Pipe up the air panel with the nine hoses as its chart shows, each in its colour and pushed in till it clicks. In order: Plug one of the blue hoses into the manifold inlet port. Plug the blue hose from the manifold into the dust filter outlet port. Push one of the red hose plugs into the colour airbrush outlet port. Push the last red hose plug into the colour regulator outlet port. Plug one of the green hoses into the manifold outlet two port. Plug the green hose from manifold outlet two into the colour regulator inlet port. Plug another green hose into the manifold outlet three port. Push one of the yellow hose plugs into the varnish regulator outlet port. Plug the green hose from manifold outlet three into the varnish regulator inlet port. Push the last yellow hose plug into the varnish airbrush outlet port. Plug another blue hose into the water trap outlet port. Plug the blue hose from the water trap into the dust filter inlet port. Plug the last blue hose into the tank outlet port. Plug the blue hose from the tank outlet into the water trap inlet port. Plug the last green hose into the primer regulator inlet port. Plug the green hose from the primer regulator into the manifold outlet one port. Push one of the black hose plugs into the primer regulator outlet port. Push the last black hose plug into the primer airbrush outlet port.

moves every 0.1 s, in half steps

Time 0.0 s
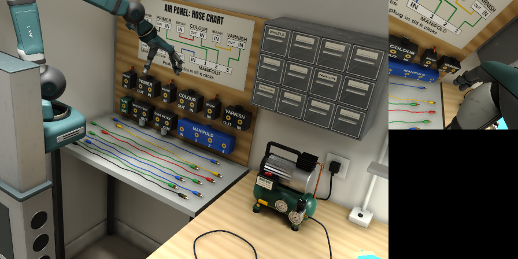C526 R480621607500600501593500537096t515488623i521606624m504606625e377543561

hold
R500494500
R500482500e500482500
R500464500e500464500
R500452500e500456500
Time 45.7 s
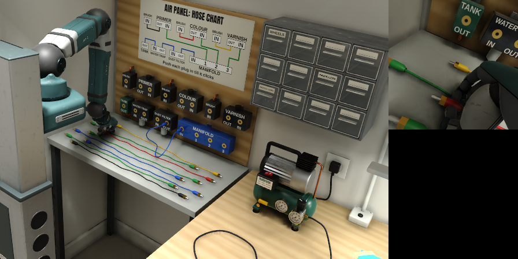C526 R417729682473594523565500576002t518534606i518558607m507543567e415592648

hold
R500500500t501507497m500500497
R509476496497508505500
R521442491495520513500
R529416485493528519500i501493497m500501499
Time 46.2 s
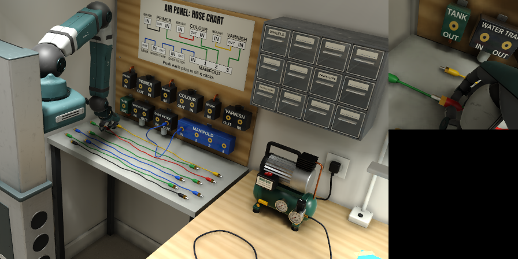C526 R420720681469592524572506569002t518534606i518558607m507543564e416586646

R534402482492534523500
R539400483492540525500
R546402483492542525500
R554416481492546525500
R561438480492548525500
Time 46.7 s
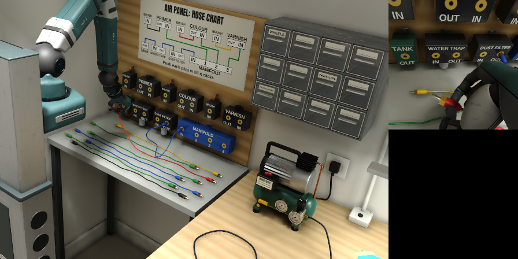C526 R431695676459585532589529535002t518534606i518557608m507544563e419559630

R567454482492548525500
R570464483492550523500
R570466483492550523500
R571466481493550521500
R571466479493550521500
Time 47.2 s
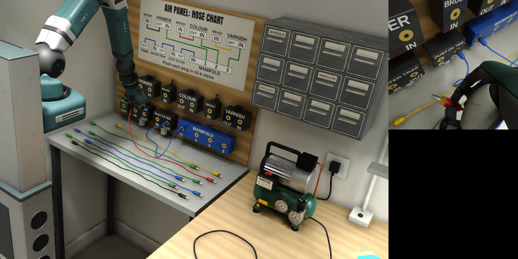C526 R449685672460579546586550490002t518534606i518558608m507544563e425550619

R571466479493550521500
R573466481493550519500
R572466485493550519500
R566474498494542515500
R562482516495530511500
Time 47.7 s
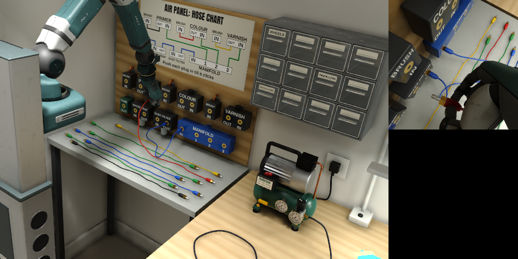C526 R468676670470576557564561453002t518534606i518558608m507544563e429547612

R552494530496516507500
R538500537
R522502526500502500500
R510500511
R502500500
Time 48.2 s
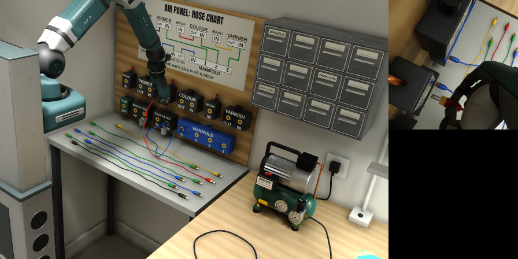C526 R475676677471576558560561449002t518534606i518558608m507544563e433552615

hold
hold
R505500505500502500500
R508500510502504500500
R508500510
